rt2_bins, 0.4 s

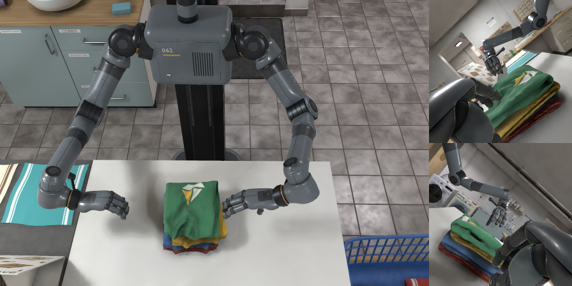R 581 -192 111, 2 57 -82, 3 82 57, 10, tips 16 33 123, 25 60 125, 6 60 124, -14 61 121. L 565 197 116, 4 -39 -92, -8 92 -39, 96, tips 17 13 122, 29 -106 123, 6 -107 125, -18 -107 121. Base. Camera 1189 177 1284, -60 -6 -80, -6 100 -3

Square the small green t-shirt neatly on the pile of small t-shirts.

0 128 128 128 128 128 128 228 128 128 128 128 128 128 128 128 128 128 128 128 119 140 117 151 131 136 0 128 128 128 128 128 128 128 128 128 128 128 128 128 128 128
